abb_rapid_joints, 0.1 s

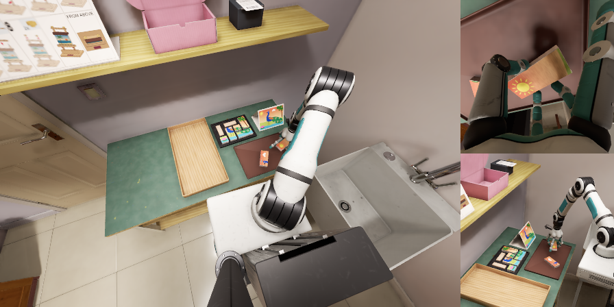R joints 41 54 98 0 26 116, 469 -358 64, 2 -2 -100, -92 -38 -1, 56, tips 0 -36 147, 110 -36 132, 21 29 147, -21 30 146, -109 -36 133. Torso joints 809. Base. Camera 6 165 939, 48 -14 -87, -27 -96 0
MoveAbsJ [41.2,53.7,98.0,0.0,26.4,116.2], vmax, fine, tool0;
g_MoveTo 56.0;
Set_thumb [0.0,-35.6,146.9];
Set_index [110.0,-35.5,131.9];
Set_middle [20.8,29.2,146.8];
Set_ring [-21.3,29.7,146.3];
Set_little [-109.2,-35.5,132.6];
Set_torso [808.8];
Set_base [0.0,0.0,0.0];

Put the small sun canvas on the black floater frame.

MoveAbsJ [38.6,48.7,103.8,-0.5,21.5,106.7], vmax, fine, tool0;
g_MoveTo 52.9;
Set_thumb [0.0,-33.7,146.9];
Set_index [109.0,-35.5,132.9];
Set_middle [20.1,27.3,146.1];
Set_ring [-21.4,28.9,146.7];
Set_little [-109.2,-35.5,131.6];
Set_base [-0.1,-0.2,0.0];
